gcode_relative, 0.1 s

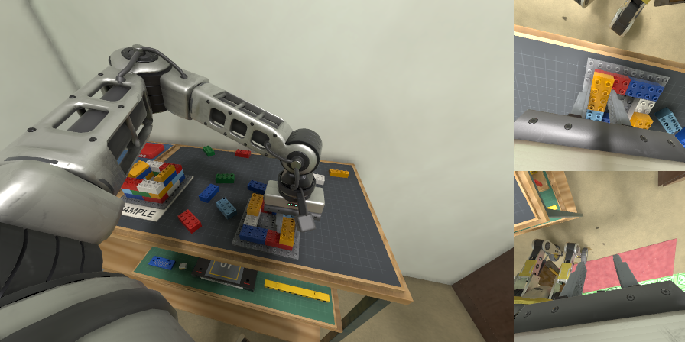R 342 -320 184, 0 0 -100, 33 -94 0, 48. L 359 120 57, 0 0 -100, -33 94 0, 30. Base. Camera 112 48 406, 68 44 -59, 55 -84 0

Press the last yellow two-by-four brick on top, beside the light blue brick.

T2 G91 G1 X0.3 Y-0.4 Z3.0 A0.0 B0.0 C0.0 S43.4
